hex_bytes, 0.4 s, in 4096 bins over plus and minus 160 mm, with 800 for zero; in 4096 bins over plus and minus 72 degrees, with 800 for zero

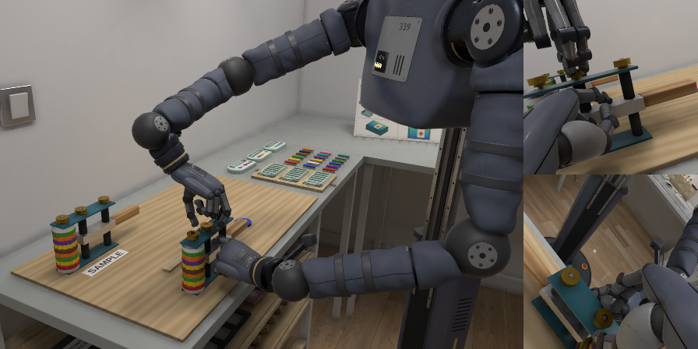R -102 426 849, 0 100 -1, 100 0 -8, 29, tips 15 24 124, 24 69 125, 6 69 125, -10 40 66, -21 39 60. L -45 531 851, -23 73 65, 77 54 -33, 0, tips 33 -78 94, 29 -110 121, 6 -40 64, -10 -37 59, -22 -38 54. Camera 1423, 1 35 94, 100 -4 0

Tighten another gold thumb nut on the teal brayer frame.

7FF7FF8007FF8082FAB2C8008008008008008008008008008008008008008008008007FF801800800800FFF800800800800800800800800800800800800800800800
